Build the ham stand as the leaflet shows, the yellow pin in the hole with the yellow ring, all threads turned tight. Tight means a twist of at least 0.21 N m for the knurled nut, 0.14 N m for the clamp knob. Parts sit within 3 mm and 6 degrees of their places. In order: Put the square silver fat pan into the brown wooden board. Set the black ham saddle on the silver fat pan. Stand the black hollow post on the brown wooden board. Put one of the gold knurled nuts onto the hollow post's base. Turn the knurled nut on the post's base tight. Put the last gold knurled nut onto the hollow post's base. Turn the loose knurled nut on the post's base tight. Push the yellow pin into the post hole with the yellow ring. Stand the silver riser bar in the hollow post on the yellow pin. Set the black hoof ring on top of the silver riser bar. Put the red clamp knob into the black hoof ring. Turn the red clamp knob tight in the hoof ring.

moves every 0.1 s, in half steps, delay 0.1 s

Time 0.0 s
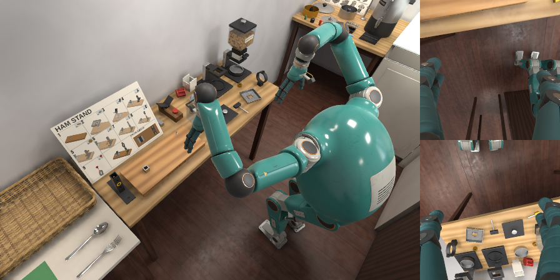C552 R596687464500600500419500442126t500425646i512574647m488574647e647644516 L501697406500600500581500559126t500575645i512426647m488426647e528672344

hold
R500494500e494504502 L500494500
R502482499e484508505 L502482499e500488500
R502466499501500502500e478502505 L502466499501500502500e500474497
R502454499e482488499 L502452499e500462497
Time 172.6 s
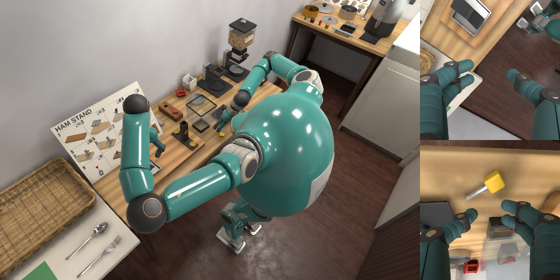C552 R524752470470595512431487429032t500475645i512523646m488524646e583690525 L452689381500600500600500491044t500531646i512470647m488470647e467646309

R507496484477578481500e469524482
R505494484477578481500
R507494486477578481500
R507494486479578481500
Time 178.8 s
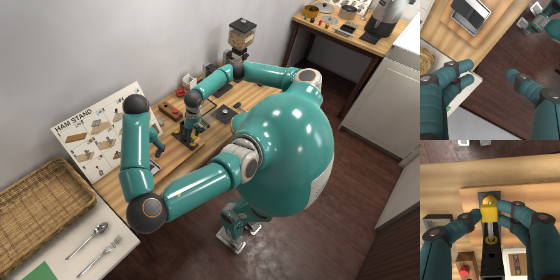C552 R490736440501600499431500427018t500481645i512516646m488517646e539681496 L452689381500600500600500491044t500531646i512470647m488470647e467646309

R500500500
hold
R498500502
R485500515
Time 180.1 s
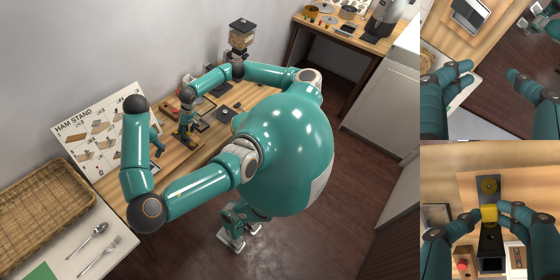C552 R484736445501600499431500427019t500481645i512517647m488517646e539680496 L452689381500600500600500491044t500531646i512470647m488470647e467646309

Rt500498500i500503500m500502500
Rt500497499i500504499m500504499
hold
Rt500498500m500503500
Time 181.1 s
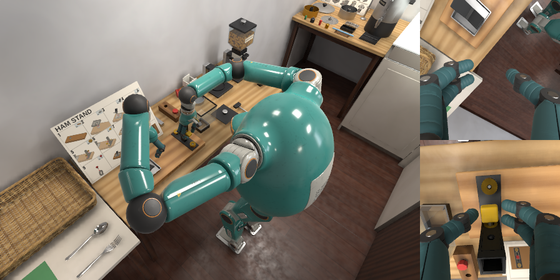C552 R485736444501600499431500427032t500475646i512524647m488523647e539680496 L452689381500600500600500491044t500531646i512470647m488470647e467646309

R492502460
R475500473
R478500491
R486500505
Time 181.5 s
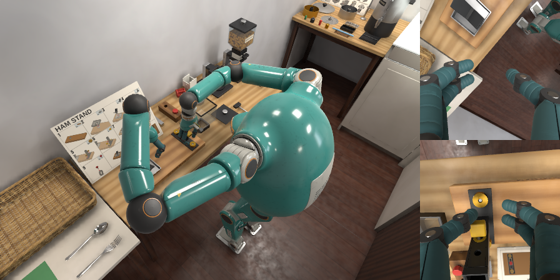C552 R485736437501600499431500427033t500475645i512524647m488524647e536680491 L452689381500600500600500491044t500531646i512470647m488470647e467645309

R492500508
R496500506
hold
hold
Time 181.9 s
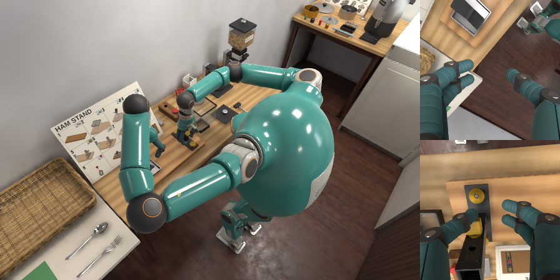C552 R483736438501600499431500427033t500475645i512524647m488524647e535680491 L452689381500600500600500491044t500531646i512470647m488470647e467645309

hold
hold
R510500492t500498500i500502500m500502500
R517494483500502500500t500497500
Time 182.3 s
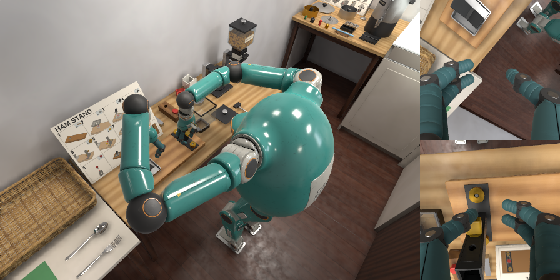C552 R483736438501600499431500427033t500475645i512524647m488524647e535680491 L452689381500600500600500491044t500531646i512470647m488470647e467646309

R514466491500512500500t500498500
R508434508500528500500
R514426539498558500500e516464537
R521434569498584500500
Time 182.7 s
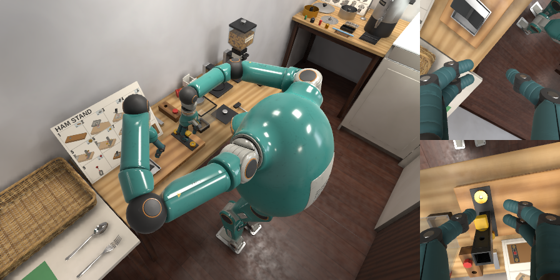C552 R486727438500600499421500439037t500472645i512526647m488526647e536677492 L452689381500600500600500491044t500531646i512470647m488470647e467646309

R526446589498596500500e547476568
R529454595496600498500e558462573
R531458597496600498500e563462569
R531458597496600498500e565474561
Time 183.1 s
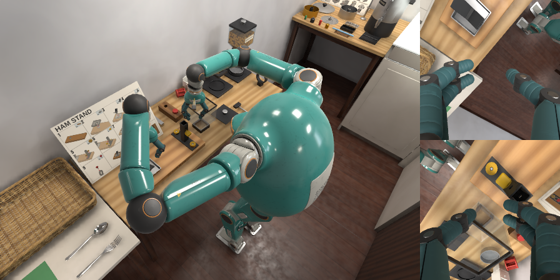C552 R492715457498600497400499507037t500472645i512526647m488526647e545670506 L452689381500600501600500491044t500531646i512470647m488470647e467646309

R529458597496600498500
R529460599494600498500
R529458597494600498500
R531458597494600496500
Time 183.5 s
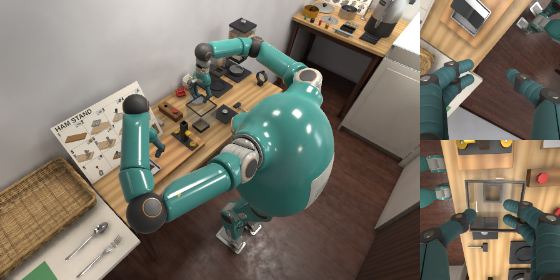C552 R498706478496600495432501573037t500472645i512526647m488526647e560666518 L452689381500600500600500491044t500531646i512470647m488470647e467645309

R531458597494600494500e568454533
R529458597494600496500e568446529
R529456597494598496500e561460521
R529464597492598496500e555476517
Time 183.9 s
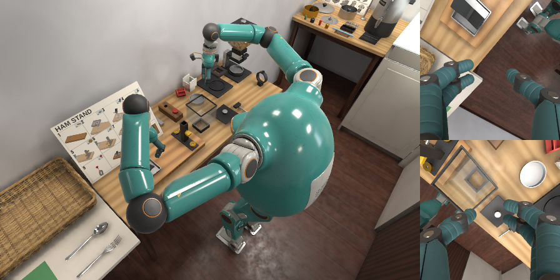C552 R506696502495600494510507599037t500472645i512526647m488526647e578656527 L452689381500600500600500491044t500531646i512470647m488470647e467646309

R527482593492600496500
R524508581492592494500
R514512549496558496500
R505506516
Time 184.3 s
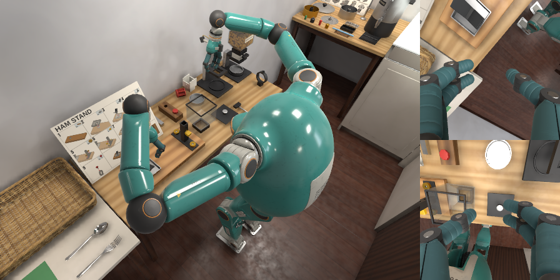C552 R510695518493599492564510576037t500472645i512526647m488526647e586655529 L452689381500600500600500491044t500531646i512470647m488470647e467646309

R500500500500502500500
hold
hold
B501502500
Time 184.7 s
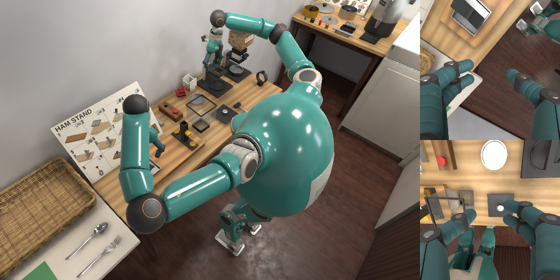C552 R511695518493599492567511573037t500472645i512526647m488526647e587655529 L452689381500600500600500491044t500531646i512470647m488470647e467646309

B503506500
B504511500
B506516500
B508521499
